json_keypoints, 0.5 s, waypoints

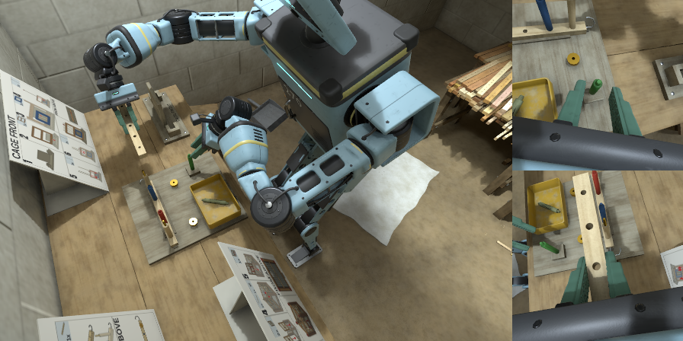R 585 -199 203, 0 65 -76, 100 0 -1, 21. L 435 -96 126, 59 -27 -76, -41 -91 1, 32. Base. Camera 582 553 886, -29 -51 -81, -88 48 1
{"right": {"points": [585.3, -276.6, 294.9, 564.4, -199.1, 203.4, 605.4, -199.2, 203.1]}, "left": {"points": [364.2, -63.9, 217.0, 424.6, -119.9, 126.0, 445.5, -72.8, 125.5]}, "base": [0.0, 0.0, 0.000]}

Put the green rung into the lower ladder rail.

{"right": {"points": [585.4, -276.7, 294.9, 575.0, -199.2, 203.3, 595.0, -199.2, 203.1]}, "left": {"points": [383.1, -72.9, 174.6, 443.5, -128.9, 83.6, 464.4, -81.9, 83.1]}, "base": [0.1, 0.0, 0.000]}
